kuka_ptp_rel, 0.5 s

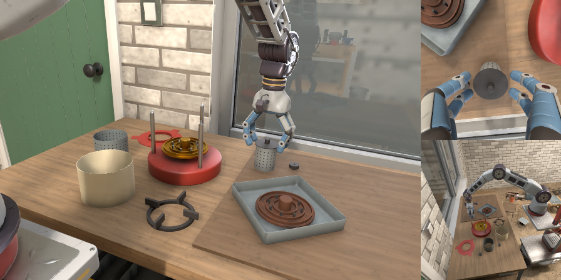R joints 17 58 73 0 49 -99, 877 -203 86, 0 0 -100, 14 99 0, 69, tips 18 -43 147, 18 42 147, -18 42 147, -18 -42 147. Torso joints 522. Camera 119 -330 402, 86 33 -39, 38 -93 4

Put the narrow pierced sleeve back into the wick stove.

PTP_REL {A1 -0.02, A2 1.33, A3 -0.08, A4 0.00, A5 -1.24, A6 0.02}
GRIP(67.3)
SET_thumb({thumb_x 0.0, thumb_y 2.3, thumb_z 0.0})
SET_index({index_x 0.0, index_y -2.0, index_z 0.0})
SET_middle({middle_x 0.0, middle_y -1.4, middle_z 0.0})
SET_ring({ring_x 0.0, ring_y 2.1, ring_z 0.0})
